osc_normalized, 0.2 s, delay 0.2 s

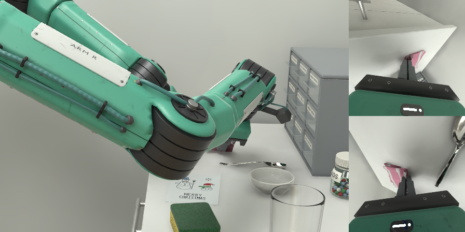R 715 -262 24, 25 54 -80, -57 -59 -57, 3. L 656 -203 33, 67 9 -73, 56 59 59, 2. Camera -222 -1052 440, 68 68 -28, 71 -70 2

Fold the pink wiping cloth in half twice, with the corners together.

[0.094, 0.093, 0.115, -0.154, 0.071, -0.037, 1.00, 0.086, 0.083, 0.123, -0.108, 0.102, 0.000, 0.92]
